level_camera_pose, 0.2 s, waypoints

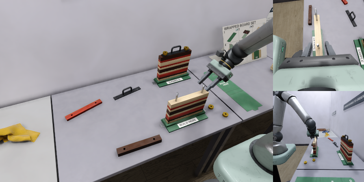R 325 566 655, -65 71 -27, -38 0 92, 46. Camera 777, 0 68 74, 100 1 0
R581641414435571473462500592046

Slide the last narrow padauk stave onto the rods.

R579629414434571474463500593046
